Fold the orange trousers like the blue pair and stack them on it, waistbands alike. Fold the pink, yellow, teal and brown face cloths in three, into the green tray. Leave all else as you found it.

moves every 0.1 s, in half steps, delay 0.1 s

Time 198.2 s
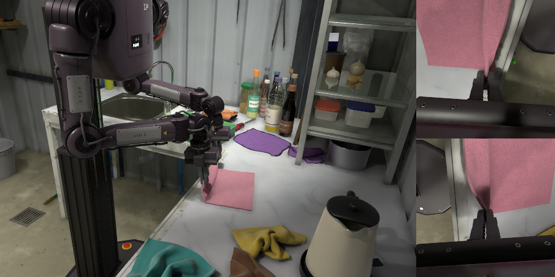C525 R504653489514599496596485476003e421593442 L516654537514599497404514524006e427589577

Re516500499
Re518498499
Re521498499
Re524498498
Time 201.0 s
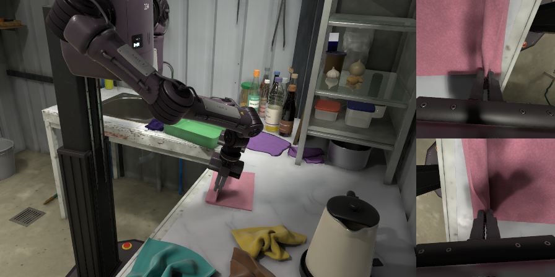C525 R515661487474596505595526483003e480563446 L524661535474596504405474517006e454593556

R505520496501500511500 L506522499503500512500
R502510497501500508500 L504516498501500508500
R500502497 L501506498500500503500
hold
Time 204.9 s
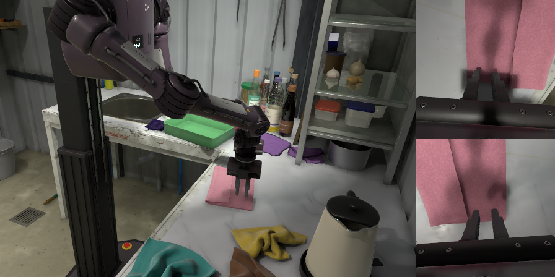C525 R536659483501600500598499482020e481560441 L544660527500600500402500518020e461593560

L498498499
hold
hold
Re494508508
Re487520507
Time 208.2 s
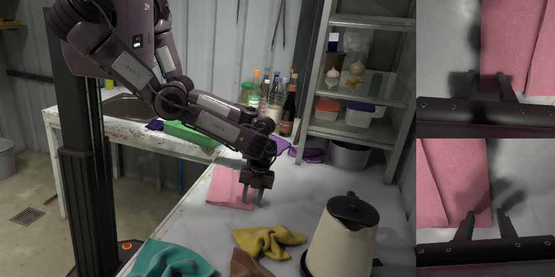C525 R544666481491600502598510482038e475569457 L551667525490599502402490518038e474588555

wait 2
R494494501
hold
R494496498
hold
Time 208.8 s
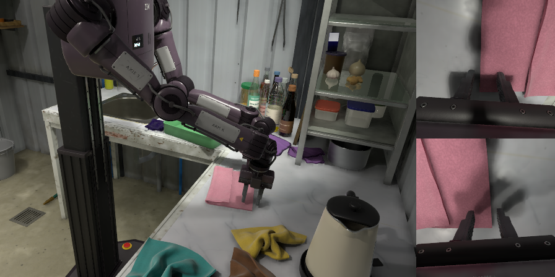C525 R543666481491600502598510482038e474570457 L551667525490599502402490518038e474588555

hold
R496506499 L497504500
R497514498500502503500 L497508500
R497510498e516482515 L498506499
Re502498504
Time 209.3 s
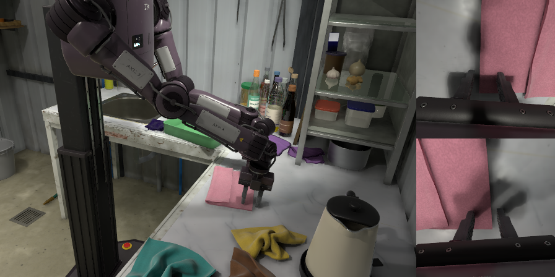C525 R544668481489599502598511482037e477567459 L550668525490599502402489518038e475588555

R493500499
hold
R493500499500498500497 L498502499500500500497
hold
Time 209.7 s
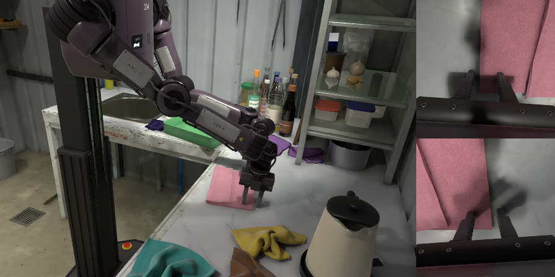C525 R544668481490599502598510482038e476567459 L550668525490599502402490518037e475589555

L497502498
L496502499500500500497
hold
R493500499500500500497 L496500499499500502497
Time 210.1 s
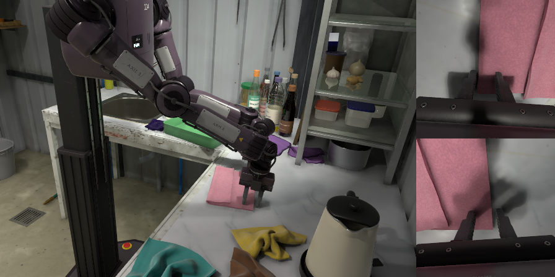C525 R544668481490599502598510482035e476568459 L550668525490599502402490518031e475589555

hold
R493500499502500501497 L497500500500500500497
hold
R493498499500500500497 L498500499500500500497
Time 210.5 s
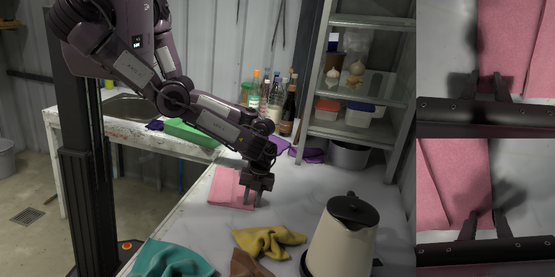C525 R544668481490599502598510482028e476567459 L550668525490599502402490518025e475589555

hold
R493498499500500500497 L498500499500500500497
hold
R494498498500500500497 L498500499500500500497
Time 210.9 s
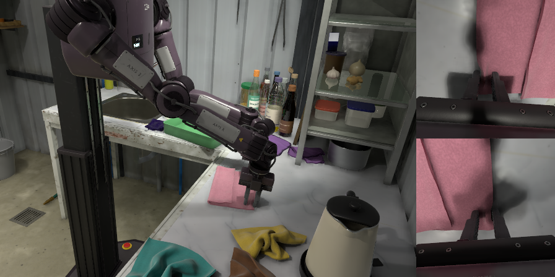C525 R543668481490599502598510482022e476568459 L550668525489599502402489518019e475589555

hold
R496498499500500500497 L498500499500500500497
hold
R497498498501500498497 L498500499500500497497
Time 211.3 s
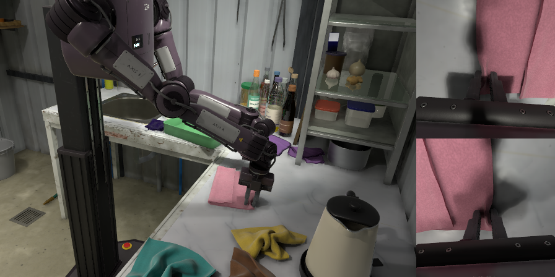C525 R543668481489599502598511482017e476568459 L550668525489599502402489518014e475588555

hold
R494498498500500500497 L497500500500500500497
hold
R496500499500500500497
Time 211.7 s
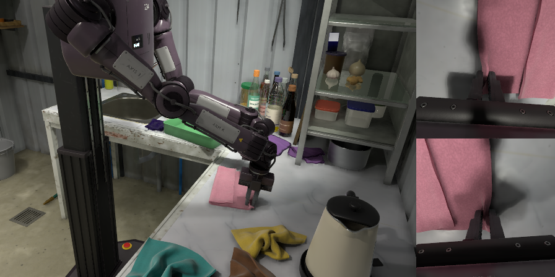C525 R543668481489599502598511482011e476568458 L550668525489599502402489518009e475589555

hold
hold
hold
L497500500500500500497
R493498499 L496500499500500500507
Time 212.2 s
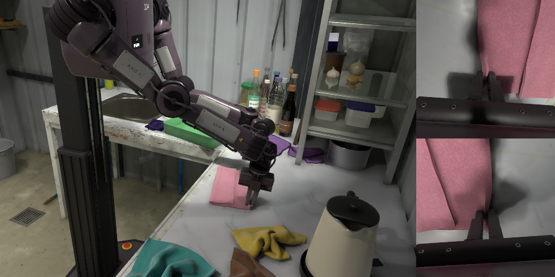C525 R543668481489599502598511482008e476568459 L550668525489599502402489518009e475589555

L493500499
R491500498500502500497
R490498500 L492502501500500500497
R490498500
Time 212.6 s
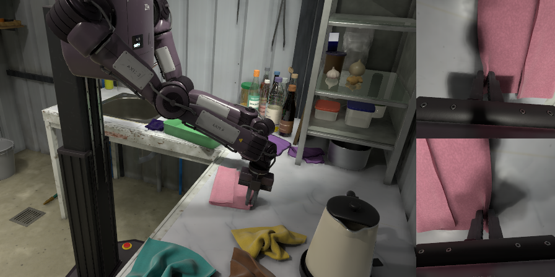C525 R543668481489599502598511482008e475569458 L550668525489599502402489518007e474589555

L493500502
R491498498 L492500501500500500507
R490500500
R490500500 L494500501500500500507
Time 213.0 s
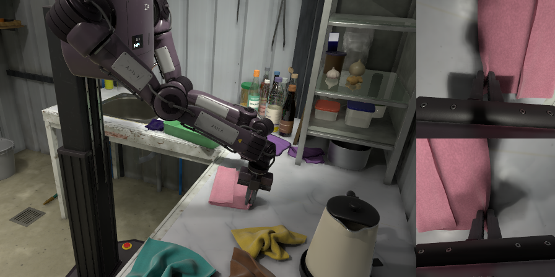C525 R542668481489599502598511482005e474570457 L549668525490599502402489518004e473589555

L494502501
R490500500500498500507 L492502501
L492500501501500498507
R490498500
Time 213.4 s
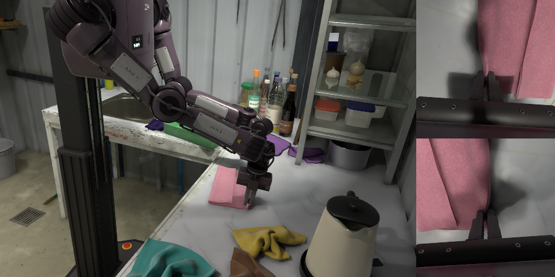C525 R541668481489599502598511482005e473571457 L548668525490599502402490518005e472590556

L494500501
R493500499 L494500501
R493498499 L492500501
R490498500
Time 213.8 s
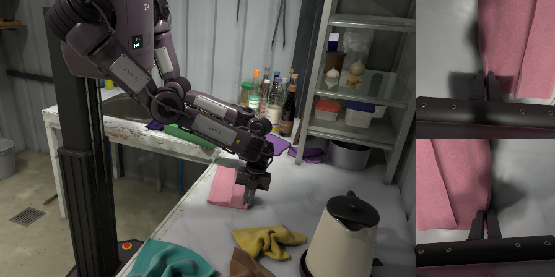C525 R541668481489599502598511482006e472572456 L548668526490599502402490518005e471590556

hold
hold
hold
hold
R492484501499500494490 L494486501500500497490
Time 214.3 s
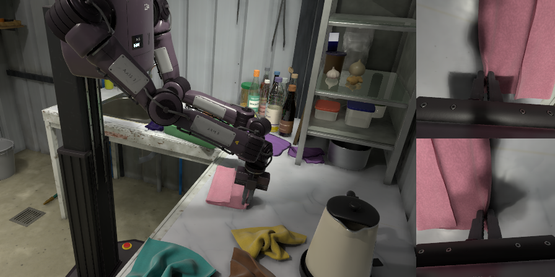C525 R540668481489599502598511482006e471573456 L547668526490599502402490518005e471590556

R486470502497500490500 L492472501498500493500
R476462502497500488500 L484460501497500488500
R470454502498500483500 L475454503496500482500
R462456503497500480500 L464458507496500479500
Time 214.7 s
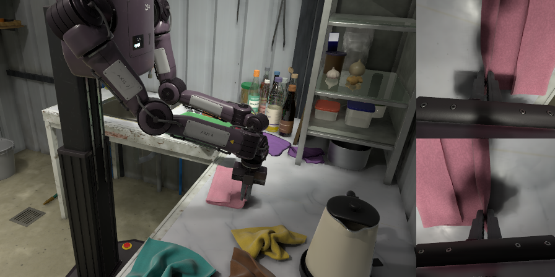C525 R537662482497600500598503482004e459583451 L545662526497600500402497518004e461593559

R457464507496500479500 L458464508497500478500
R451476508496500476500 L453476509496500476500
R451488508495500474500 L453488509496500476500
R458500508497500478500 L459500507496500479500
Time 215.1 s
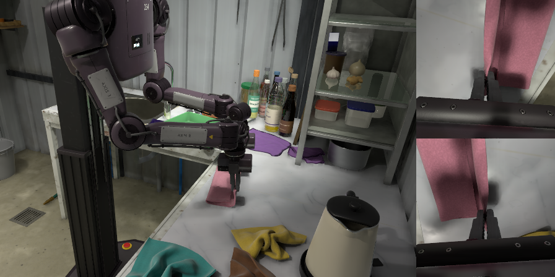C525 R527655483515599497597485482004e443589441 L535655528514599497403515518004e445593571

R467508507498500483500 L466508504496500482500
R471512505497500485500 L472512504496500482500
R472514506497500485500 L474514505498500483500
R474518505498500483500 L474518505497500485500
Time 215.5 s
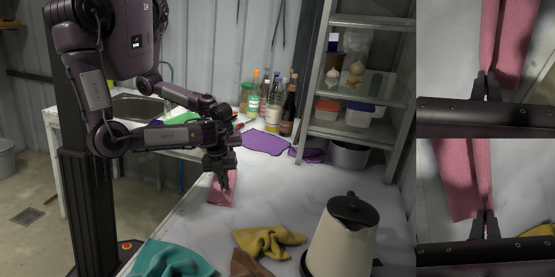C525 R520657485528596494594472483004e439587429 L528657529528596495406529517004e440589586

R476520504498500483500 L478520503497500485500
R478522503498500483500 L478524503497500485500
R480522503498500486500 L479522504497500485500
R487514500499498492500 L488514503499500489500
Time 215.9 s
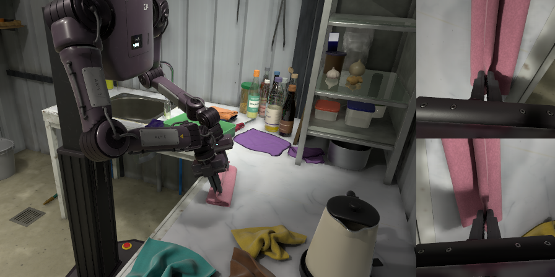C525 R515662486539592493590460483004e442583421 L523662530539592493410539516004e440585596

L494504501
R499498502500500497500
hold
hold
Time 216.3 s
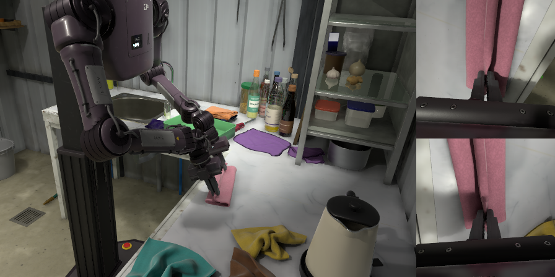C525 R514663486542591492589457484004e443582420 L523663530542591492411542516004e441585597

R498498499
hold
R498500499
R501500498
R500500500
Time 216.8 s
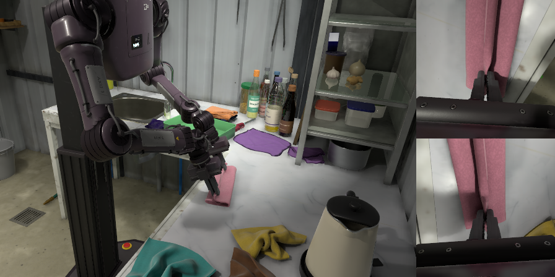C525 R514663486542591492589457484004e443582420 L522663530542591492411542516004e441585597

hold
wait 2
R498498499500500500516 L498498499500500500516
hold
hold
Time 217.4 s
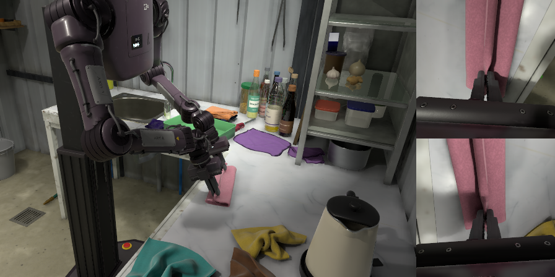C525 R515663486542591492589458484004e443582420 L522663530541591492411542516004e441585597

hold
hold
hold
hold
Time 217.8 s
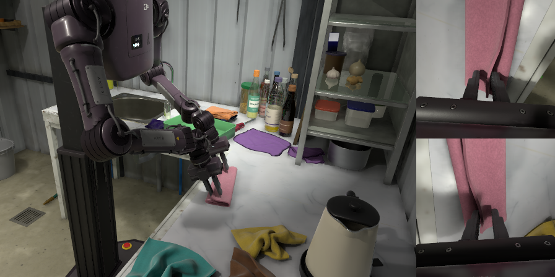C525 R514663486542591492589458484020e443582420 L523663530542591492411542516020e441585597

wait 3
R483492502501500506500 L482490504501500506500
R468482506503500512500 L468482506501500511500
R467472507503500515500 L468474506503500515500
R475470503503500515500 L475470503503500515500
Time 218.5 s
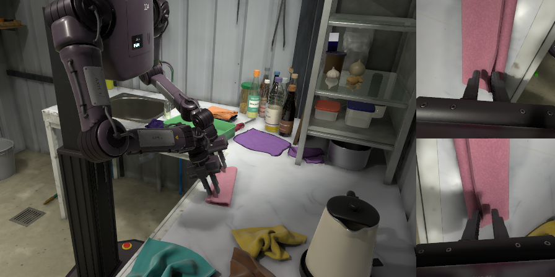C525 R510660487536593494592463483020e437585422 L518661531536593493408537517020e437584597

R487480500 L486478502503500510500
hold
R498500499499500502500
hold
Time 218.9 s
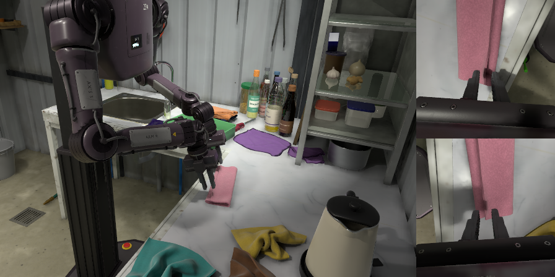C525 R508657487531595495593469483020e434587424 L516657531531595494406531517020e435585595

R497498500
R500498500500498500524 L497498500500502500526
R501498498500484500500 L500498503500516500500
R502498497499470502500 L505498504502530501500
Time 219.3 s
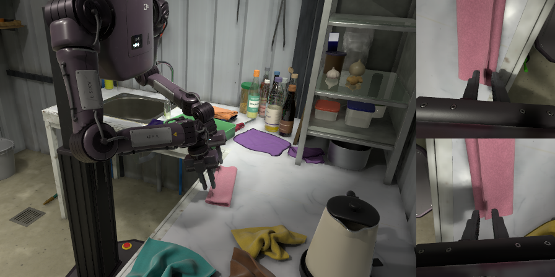C525 R508657487530595495594469485020e434586424 L516657531530595494407531519020e434585595

R503498492499464502500 L506498502502536501500
R503500492499464502500 L505498504502538501500
R504498495499464502500 L504500505502536501500e497508480
R502498497499462502500 L505498504502536501500
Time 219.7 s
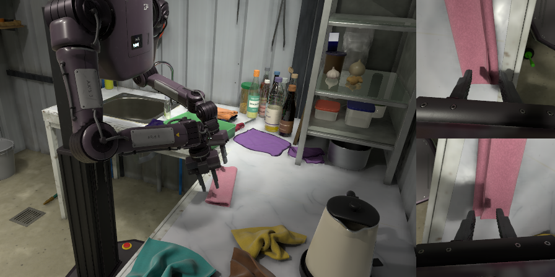C525 R509657486529596502595471511044e436585421 L518657532527596487415529545046e433586592

R502498494499464502500 L504498505502536501500
R502498494499464502500 L505498506502536501500
R503498492499464502500 L505498506503536502500
R502500494499464504500 L505498504503538502500
